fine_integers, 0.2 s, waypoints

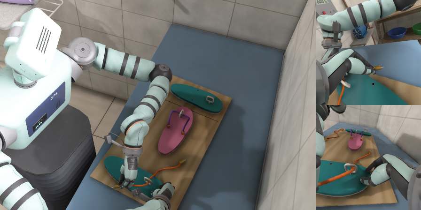R 564 6 838, -50 21 -84, 38 92 0, 10, tips 13 23 104, 13 56 105, 5 37 62. L 455 -47 862, -24 -30 -92, -75 66 -2, 0, tips 14 -32 106, 14 -46 106, 5 -37 59. Base. Camera 768 -414 1874, -29 56 -78, 87 49 3
56388,552,83786,-5051,-25236,-1493,1040,1323,2311,10448,1282,5559,10537,547,3662,6216,45544,-4746,86208,11375,-25356,2592,0,1412,-3189,10643,1429,-4592,10617,522,-3687,5869,0,0,0

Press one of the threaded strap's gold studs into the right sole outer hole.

56288,599,83351,-5033,-25237,-1471,1279,869,2041,10537,1267,5551,10500,540,3668,6227,45403,-3678,86608,12253,-29490,275,0,1389,-4813,10134,1601,-3476,10224,522,-3689,5776,0,3,1
